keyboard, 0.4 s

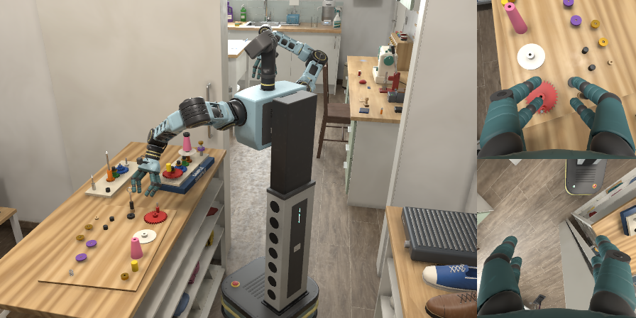R 137 582 2259, 0 100 0, -74 0 -67, 112, tips 19 -66 131, 19 66 131, -19 66 131, -19 -66 131. L -383 851 1475, -25 84 -49, -90 -1 43, 43, tips 19 29 131, 19 -30 131, -19 -30 131, -19 30 131. Base. Camera 979, 0 43 90, 100 1 0

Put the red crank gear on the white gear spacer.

L> d23 f31 s14 i1 q9 x1
